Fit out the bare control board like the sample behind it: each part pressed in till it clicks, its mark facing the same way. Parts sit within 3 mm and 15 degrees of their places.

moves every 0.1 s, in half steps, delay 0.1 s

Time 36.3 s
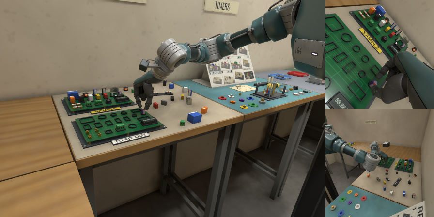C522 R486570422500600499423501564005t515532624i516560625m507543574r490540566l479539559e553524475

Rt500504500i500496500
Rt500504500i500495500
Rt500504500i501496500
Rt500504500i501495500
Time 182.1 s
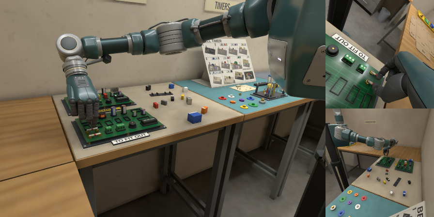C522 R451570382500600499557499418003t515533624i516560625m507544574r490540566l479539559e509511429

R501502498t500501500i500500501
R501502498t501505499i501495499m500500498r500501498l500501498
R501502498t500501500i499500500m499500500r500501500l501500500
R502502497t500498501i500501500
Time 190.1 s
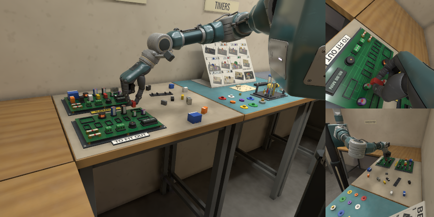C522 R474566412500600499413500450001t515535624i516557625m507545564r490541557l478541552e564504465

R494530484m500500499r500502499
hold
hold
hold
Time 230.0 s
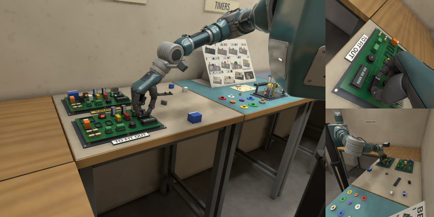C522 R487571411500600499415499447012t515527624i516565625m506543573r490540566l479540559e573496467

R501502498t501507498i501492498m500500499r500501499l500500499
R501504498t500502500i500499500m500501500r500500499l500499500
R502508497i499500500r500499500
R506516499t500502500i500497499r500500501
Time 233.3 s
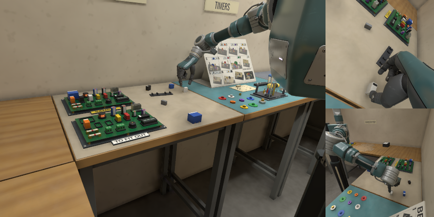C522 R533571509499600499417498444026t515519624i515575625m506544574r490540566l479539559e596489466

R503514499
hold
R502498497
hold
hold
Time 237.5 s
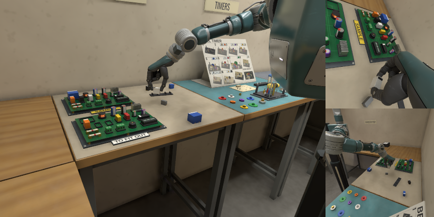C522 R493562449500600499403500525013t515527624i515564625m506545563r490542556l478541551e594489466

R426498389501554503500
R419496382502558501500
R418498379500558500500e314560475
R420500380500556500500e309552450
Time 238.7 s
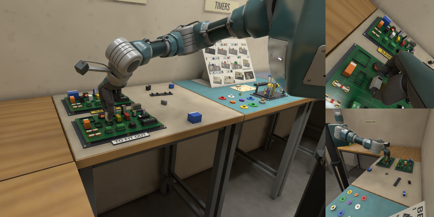C522 R459569399500600500446500584013t515527624i515564625m506545563r490542556l478541551e524513444

hold
R499504497501500498500
R500508500
R501512498503498499500
R503512499
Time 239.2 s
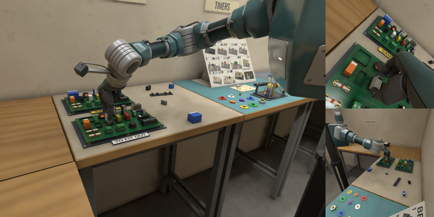C522 R459571399500600500445500584013t515527624i515564625m506545563r490542556l478541551e524513444

R501510498
R501508498
hold
hold
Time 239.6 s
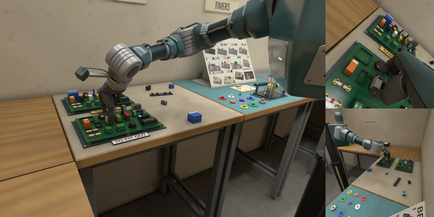C522 R459572399500600501445499583013t515527624i515564625m506545563r490542556l478541551e524514444

R502506497t501518495i503482494
R504510498t503532488i506470487m500500501r499500501l500500501
R507516497t505542480i508460478
R507524497t506542479i509459477r500501500
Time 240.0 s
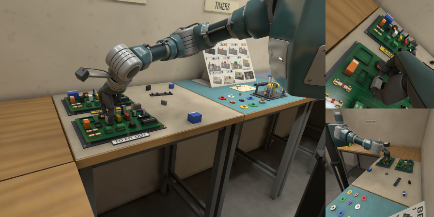C522 R459573399499600501445499583012t515528624i515564625m506545563r490542557l478541552e524515444

R508530498499500497500r500501499l500500499
R508532498m500500499
Rt506540480
hold
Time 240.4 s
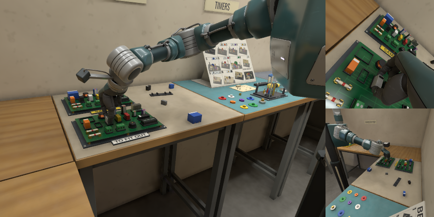C522 R459573399499600501445499583010t515531623i515566625m506545563r490543556l478542551e524515443

hold
R506518499499500497500t502521493i504476492
R504508498t500500499i500499500
R502504497500500500500t500499500i500501500
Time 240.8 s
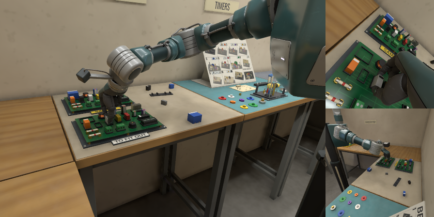C522 R459573399499600501445499583011t514529623i515566625m506545563r490543556l478541551e524515444

R503496495t500499500i500502500e497494501
R504472498t500499500i500502500e498482506
R504450508500502500500t500499500i500502500e503472514
R513440545500508500500t500491500i500507500m500499504r500498503l501499503
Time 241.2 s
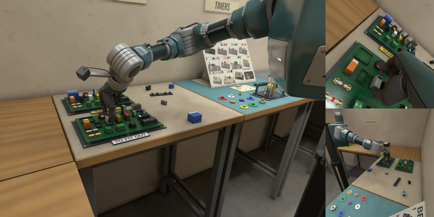C522 R459569400499600501445499584015t514527623i515569625m506545563r490543556l478541551e524512445

R522448585500514500500t500491501i500506500m500499506r500497504
R529464621500526500500t501493501i501503500r500498507l501498506
R533486636500536500500m500500506e573476552
R534498642498546499500m500500506r500499503l500500503e570482543
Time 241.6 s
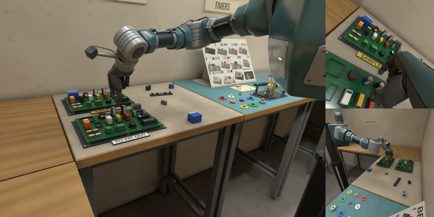C522 R464562421499600500460499592025t515519624i515575625m506544569r490540562l479539556e536507455

R534500642500550500500r500500502l500500502e563482536
R535500640500552500500i499500500m500500503r500500502e554484527
R535498640501552498500r500500502l500500502
R534498642500550500500r500500502
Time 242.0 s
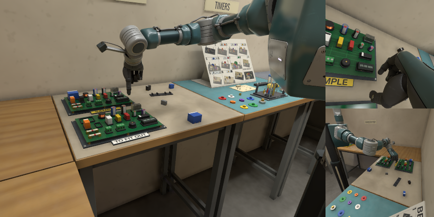C522 R471562451499600500494500600025t515519624i515575625m506544574r490540565l478539558e548504461

R534500642500550500500l501500501
R536498643500552500500
R535498640500550500500e511490505
R535498640500546500500e501490503
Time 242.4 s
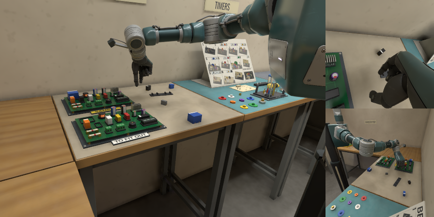C522 R477562480499600499529501596025t515519624i515575625m506544574r490540566l479539560e553502463

R535504637501542498500e492498497
R532526623501532498500e483506493
R526550600503520499500
R516554559502508501500
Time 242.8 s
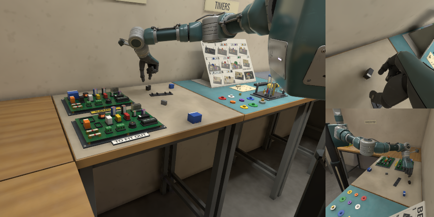C522 R483567506500600498551502586025t515519624i515575625m506544574r490540566l479539560e551503462

R507544522
R500522500
hold
hold
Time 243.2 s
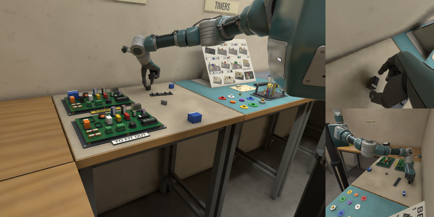C522 R484573509499600499552501586025t515519624i515575625m506544574r490540566l479539560e550505461

R501500496
hold
hold
R501512498500502500500t500502500i500498500
R501524498501504498500t500504500i500496500
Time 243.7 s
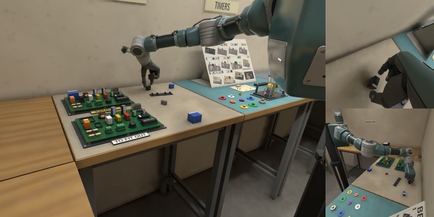C522 R484573509499600499552501586025t515519624i515575625m506544574r490540566l479539560e549505461

R501522498i500496500
Rt500504500i500496500
Rt500503500i500496500
Rt500503500i500496500
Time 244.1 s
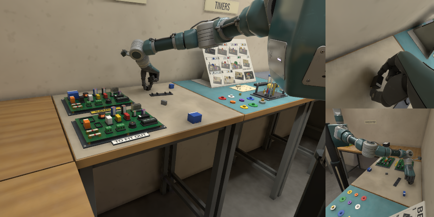C522 R484577509500600499553501585019t515523624i515570625m506544574r490540566l479539560e548507460

Rt500503500i500495500
Rt500503500i500495500
Rt499503500i500495500
Rt500501500i501498500
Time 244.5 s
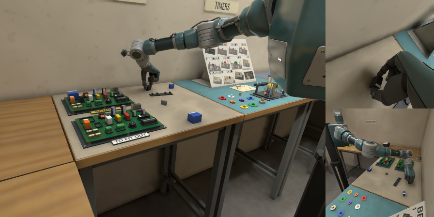C522 R484577509500600499553501585014t515525624i515566626m506544574r490540566l479539560e548507460

Rt500507499i501493498m500500498r500500498l500500499
Rt501512497i502488496m500500497r500500497l500500497
Rt502514497i502487496m500500497
Rt502515496i502487496m500500497r500500497
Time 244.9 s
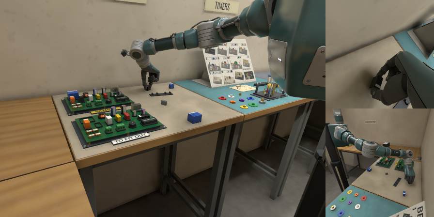C522 R484577509500600499553501585013t515526624i515564625m507544572r490540564l479540558e548507460

Rm500500497r500500497l501501498
R502484494500494500500m500500497l501501498
R500462486500482500500m500500497r500500497l501501498
R495438468502460501500m500500497l500500498
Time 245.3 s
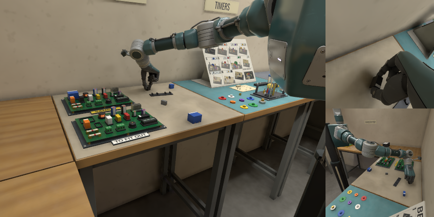C522 R484575509500600499551501586012t516527624i516564625m507544568r490540561l479540555e550506461

R488426443501434503500m500500497r500501497l500500498
R480438423499414502500
R477466409500406500500m500500497r500501498l500501498
R474492403500404500500e558480511
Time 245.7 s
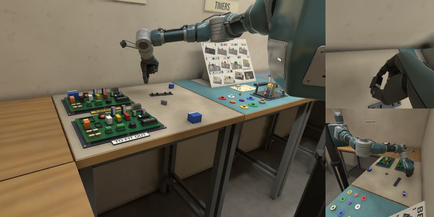C522 R481563497500600499505501600012t516527624i516564625m507544565r490541558l479541553e565500466

R473500402500404500500e546482507
R472498403499402502500m500501499r500501499l500501499
R473500402499402502500
R474500403499404502500
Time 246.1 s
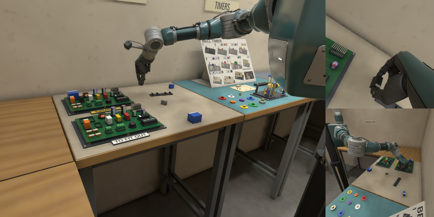C522 R475563478500600500441500581013t516527624i516564625m507544563r490542557l478542551e573497467

R474498403500404500500r499501499
R474498403500404500500
R473500402497404501500
R473500402497404501500
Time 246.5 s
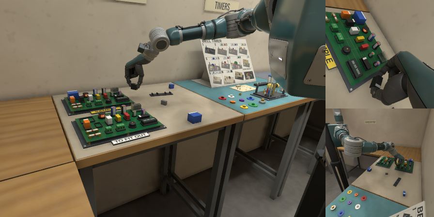C522 R470562459500600500404500527013t516527624i516564625m507545563r490542556l478542551e574497467

R473500404497404501500e461504497
R472500403500404500500
R470498405500404500500
R472498403498402499500
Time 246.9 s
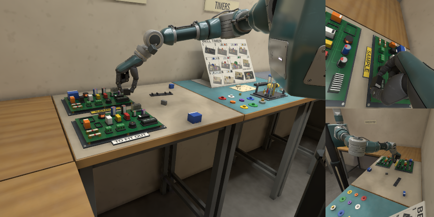C522 R465563440500600500408500462013t516527624i516564625m507545563r490542556l478542551e564499466

R474498403497402501500
R474498403499402502500
R474498403500404500500e389522456
R473498402500404500500e383516444
